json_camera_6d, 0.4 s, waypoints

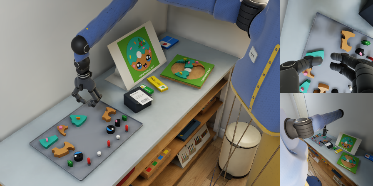R -277 56 1787, 1 79 62, 95 19 -25, 20, tips 0 -22 159, 15 20 160, -15 20 160. Camera 1276, 1 -78 -63
{"arm": {"position": [-0.277, 0.056, 1.787], "rotation": [0.317, -0.589, 0.743, 0.948, 0.191, -0.253], "gripper": 0.020, "thumb": [0.000, -0.022, 0.159], "index": [0.015, 0.020, 0.160], "middle": [-0.015, 0.020, 0.160]}}

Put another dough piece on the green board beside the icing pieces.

{"arm": {"position": [-0.405, 0.137, 1.737], "rotation": [0.460, -0.551, 0.696, 0.888, 0.292, -0.356], "gripper": 0.020, "thumb": [0.000, -0.022, 0.159], "index": [0.015, 0.020, 0.160], "middle": [-0.015, 0.021, 0.160]}}
